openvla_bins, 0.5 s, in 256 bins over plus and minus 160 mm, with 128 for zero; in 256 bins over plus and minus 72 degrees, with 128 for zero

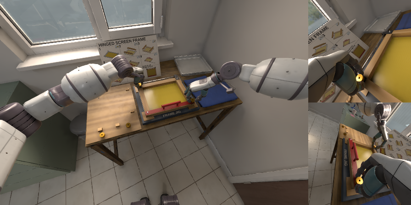R 244 -20 712, 1 60 80, -97 -19 15, 18, tips 20 39 152, 34 78 154, 9 77 154. L -105 -126 794, -1 59 81, -27 78 -57, 18, tips 23 -39 152, 34 -79 154, 9 -76 154. Base. Head -8 54. Camera 642, 0 -59 -80

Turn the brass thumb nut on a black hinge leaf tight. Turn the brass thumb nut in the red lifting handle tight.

127 129 127 128 160 171 7 129 126 129 128 128 128 128 128 128 128 128 128 129 160 171 5 127 128 128 128 128 128 128 129 128 128 128 128 128 128
